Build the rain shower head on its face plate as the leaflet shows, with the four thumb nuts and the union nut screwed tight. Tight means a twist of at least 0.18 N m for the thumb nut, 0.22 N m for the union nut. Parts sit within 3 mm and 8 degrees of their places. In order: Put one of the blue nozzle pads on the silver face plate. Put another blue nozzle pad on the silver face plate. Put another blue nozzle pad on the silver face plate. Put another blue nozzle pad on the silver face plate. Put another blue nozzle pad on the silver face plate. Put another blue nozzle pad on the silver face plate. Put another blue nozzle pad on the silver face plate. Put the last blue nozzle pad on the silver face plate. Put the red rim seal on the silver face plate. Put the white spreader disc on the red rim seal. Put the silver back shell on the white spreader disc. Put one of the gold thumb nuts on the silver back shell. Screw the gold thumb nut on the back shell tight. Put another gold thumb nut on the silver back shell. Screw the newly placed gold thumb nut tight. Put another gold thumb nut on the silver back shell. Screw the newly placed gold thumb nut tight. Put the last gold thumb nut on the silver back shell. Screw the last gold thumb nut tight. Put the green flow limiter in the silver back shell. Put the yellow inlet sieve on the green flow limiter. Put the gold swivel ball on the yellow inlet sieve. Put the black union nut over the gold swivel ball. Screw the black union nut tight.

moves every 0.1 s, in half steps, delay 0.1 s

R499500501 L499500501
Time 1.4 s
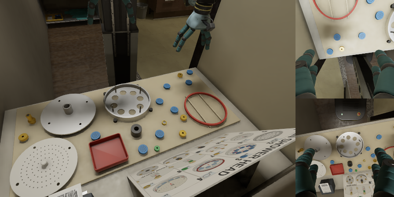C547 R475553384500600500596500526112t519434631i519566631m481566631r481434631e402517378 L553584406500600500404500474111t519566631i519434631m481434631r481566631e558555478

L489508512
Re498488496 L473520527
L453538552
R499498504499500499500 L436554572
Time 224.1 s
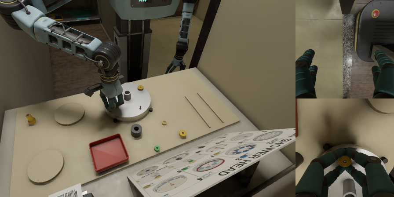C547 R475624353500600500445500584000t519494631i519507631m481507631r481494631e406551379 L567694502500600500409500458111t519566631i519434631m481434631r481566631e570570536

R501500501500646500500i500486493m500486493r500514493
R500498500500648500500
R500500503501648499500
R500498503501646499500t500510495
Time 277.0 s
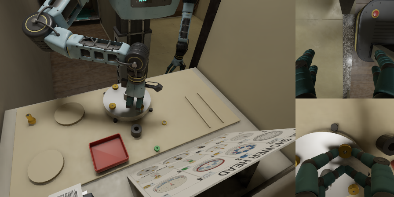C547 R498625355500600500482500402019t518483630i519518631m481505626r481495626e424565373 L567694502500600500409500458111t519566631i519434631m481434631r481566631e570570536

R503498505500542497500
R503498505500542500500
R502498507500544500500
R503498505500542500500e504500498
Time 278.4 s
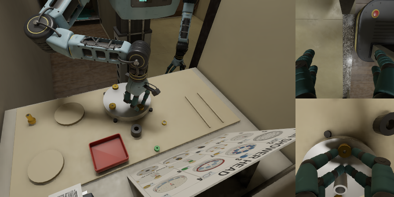C547 R499623357500600500442500418024t517480630i519521631m481507627r481493627e425566374 L568694502500600500409500458111t519566631i519434631m481434631r481566631e570570536

R500436500t500495500i500505500m500508501r500492501
R500448500t501491501i500508500m500517503r500484503
R499474501500500500500m500517504r500483504
R499492501t501495501m500513503r500487503
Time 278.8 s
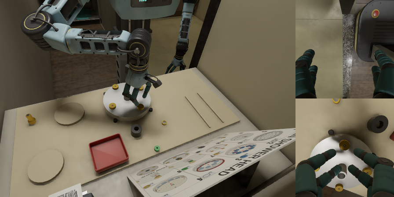C547 R499614357500600500442500419035t518475630i519526631m481517628r481483628e424564372 L568694502500600500409500458111t519566631i519434631m481434631r481566631e570570536

Rm500508502r500492502
Rr500495501
Rt500499500i500501500m500503500
Rt500494502i500506502m500507502r500493502
Rt500482503i500518503m500518503r500482503
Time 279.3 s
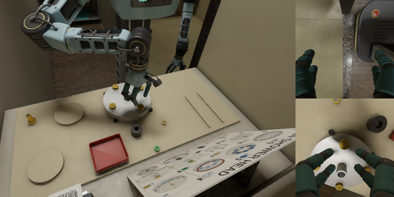C547 R499614357500600500442500419041t518471631i519528631m481528631r481472631e424564372 L568694502500600500409500458111t519566631i519434631m481434631r481566631e570570536

Rt500475502i500529502m500530502r500470502
Rt500471498i500531499m500531499r500469499
Rt500480497i500522497m500522497r500478497
hold
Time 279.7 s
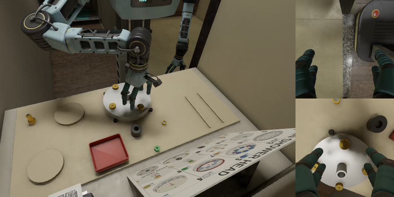C547 R499614357500600500442500419093t518445634i519554634m481555634r481445634e424564372 L568694502500600500409500458111t519566631i519434631m481434631r481566631e570570536

Rt500496499
hold
R500500497t500505500i500495500m500495500r500505500
R509506478500498500500t500512500i500488500m500489500r500512500
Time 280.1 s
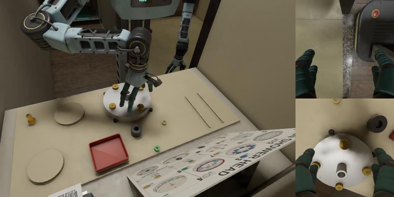C547 R499614357500600500442500419112t518434631i519565631m481565631r481435631e424564372 L568694502500600500409500458111t519566631i519434631m481434631r481566631e570570536

R517512454500494500500t500511500m500489500
R528520423500490500500t500511499i500489499m500490499r500510499
R538526400500488500500t500511499i500489499m500490499r500510499
R546528383499486499500t500512494i500489496m500489497r500511496
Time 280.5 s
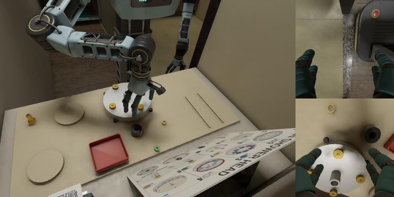C547 R502616348500600501445500416086t518449631i519552631m481552631r481448631e428564371 L568694502500600500409500458111t519566631i519434631m481434631r481566631e570570536

R547530375499484499500t500514487i500488489m500488491r500512490
R544528381497484497500t500516483i500482483m500485485r500518483
R538528394496486499500t500513486i500485484m500485483r500515484
R529528419496490499500t500509490i500489488m500488487r500511488
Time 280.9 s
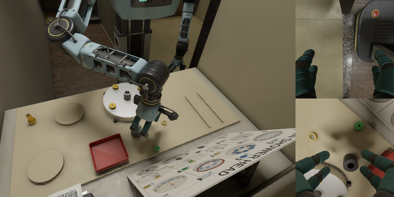C547 R510622327500600502453502412048t519469616i519533619m481535621r481466619e443564367 L568694502500600500409500458111t519566631i519434631m481434631r481566631e570570536

R519526442496492499500t500507495i500492492m500491491r500508492
R509518468t500503498i500498497m500493495r500502497
R505508486t500502500i500497499m500498498r500502498
Rt500501500i500500499
